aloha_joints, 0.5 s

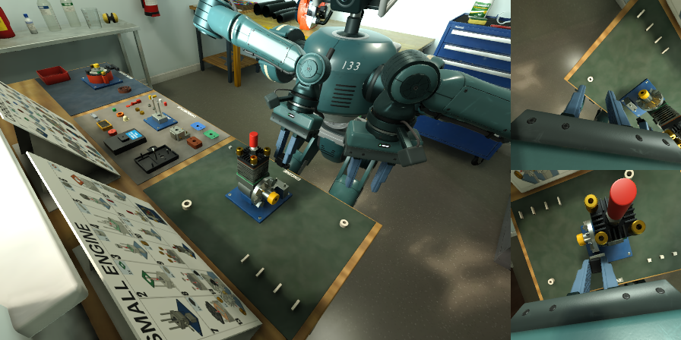R joints 118 5 -99 107 -83 81 -75, 379 51 144, 33 -3 -94, -9 -100 0, 19. L joints 109 59 -85 114 -72 104 87, 385 247 188, 0 0 -100, 48 -88 0, 38. Torso joints 263. Base. Camera 791 319 528, -56 -49 -67, -67 74 2
[1.902, 1.026, -1.491, 1.998, -1.257, 1.822, 1.522, 0.35, 2.061, 0.090, -1.724, 1.860, -1.452, 1.422, -1.304, 0.17, 0.263, 0.000, 0.000, 0.000]

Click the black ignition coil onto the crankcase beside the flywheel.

[1.902, 1.026, -1.491, 1.999, -1.257, 1.822, 1.522, 0.35, 1.981, 0.068, -1.808, 1.910, -1.586, 1.338, -1.280, 0.10, 0.264, 0.000, 0.000, 0.000]
